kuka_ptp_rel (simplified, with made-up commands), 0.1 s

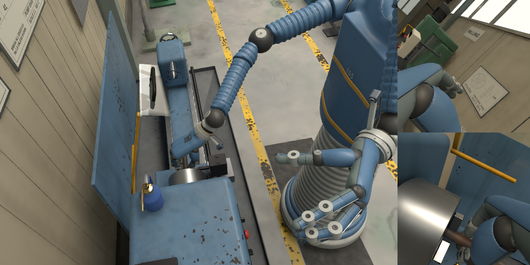R joints 81 -4 70 48 55 44 -100, 899 129 102, 8 14 -99, 100 -2 8, 0, tips 26 66 197, 36 86 199, 7 79 197, -22 81 193. L joints 159 -12 -44 137 -12 54 109, 628 609 679, 98 -8 -18, -10 -99 -9, 154, tips 26 17 196, 37 -167 199, 7 -168 200, -22 -169 194. Torso joints 559. Camera 817 930 1316, 0 -64 -76, -98 14 -11

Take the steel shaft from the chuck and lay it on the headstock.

R: PTP_REL {A1 0.32, A2 -0.99, A3 -0.51, A4 -0.91, A5 0.36, A6 1.58, A7 -0.98}
R: GRIP(0.2)
